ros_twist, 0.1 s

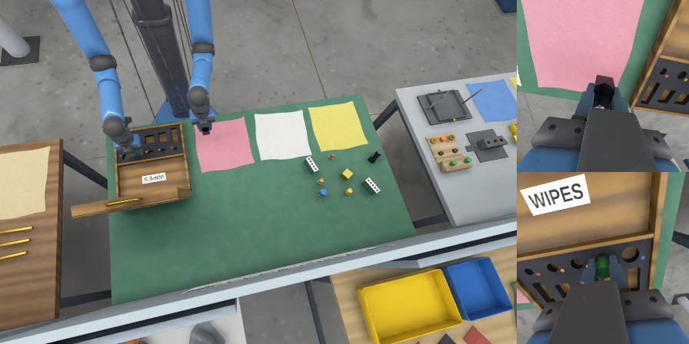R 492 -157 52, 1 0 -100, 1 -100 0, 25. L 451 155 118, -1 0 -100, 1 -100 0, 32. Base. Camera 1053 193 1166, -32 13 -94, 20 98 7

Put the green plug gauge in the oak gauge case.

right_twist: {linear: {x: 0.010, y: 0.000, z: -0.013}, angular: {x: 0.00, y: 0.00, z: 0.00}}
right_gripper: {position: 0.000}
left_twist: {linear: {x: 0.000, y: 0.000, z: 0.000}, angular: {x: 0.00, y: 0.00, z: 0.00}}
left_gripper: {position: 0.000}
cmd_vel: {linear: {x: 0.000, y: 0.000}, angular: {z: 0.00}}
